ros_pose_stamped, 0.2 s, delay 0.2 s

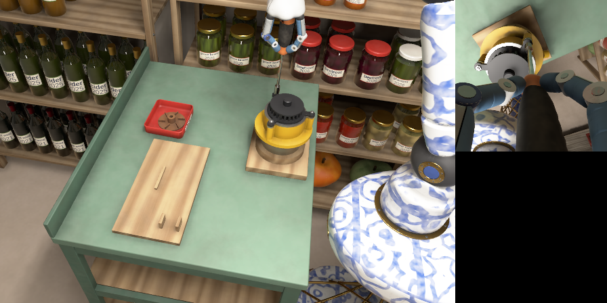R 397 -294 320, -5 -4 -100, -81 -58 7, 18, tips 0 -14 145, 17 9 145, -16 9 145. Base. Camera 386 595 879, 10 -67 -73, -98 -18 3
pose: {position: {x: 0.3969, y: -0.2945, z: 0.3196}, orientation: {x: 0.888, y: -0.459, z: -0.016, w: 0.029}}
gripper: {position: 0.0184}
thumb: {thumb_x: 0.0000, thumb_y: -0.0143, thumb_z: 0.1452}
index: {index_x: 0.0166, index_y: 0.0088, index_z: 0.1451}
middle: {middle_x: -0.0161, middle_y: 0.0091, middle_z: 0.1454}
base: {forward: 0.0000, left: 0.0000, turn_left: 0.000}

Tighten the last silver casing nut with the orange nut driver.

pose: {position: {x: 0.3980, y: -0.2964, z: 0.3238}, orientation: {x: 0.698, y: -0.715, z: -0.023, w: 0.018}}
gripper: {position: 0.0035}
thumb: {thumb_x: 0.0005, thumb_y: -0.0090, thumb_z: 0.1435}
index: {index_x: -0.0103, index_y: 0.0036, index_z: 0.1303}
middle: {middle_x: 0.0107, middle_y: 0.0019, middle_z: 0.1296}
base: {forward: 0.0001, left: 0.0001, turn_left: 0.000}
